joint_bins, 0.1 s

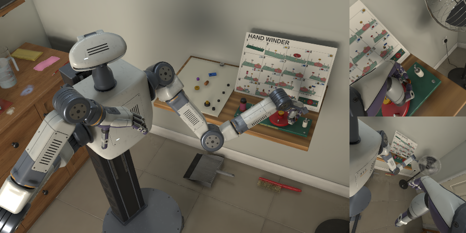R joints -67 130 126 118 -49 88 -172, 299 -118 458, -1 0 -100, 18 98 0, 96, tips 15 -12 123, 21 106 124, 4 106 125, -13 107 122, -28 104 102. L joints 37 7 53 89 -42 -78 28, 463 654 31, 9 4 -100, 1 -100 -4, 7, tips 18 -31 107, 18 -61 108, 6 -44 67, -10 -42 59, -22 -40 54. Torso joints 695. Base. Camera 935 -439 1186, -55 46 -70, 70 71 -9

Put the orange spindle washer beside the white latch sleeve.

128 128 128 128 128 128 128 255 128 128 128 128 128 128 128 128 128 128 128 128 128 128 128 127 128 128 127 128 129 129 11 128 128 128 128 128 128 128 128 128 128 128 128 128 128 128 128 128 128 128
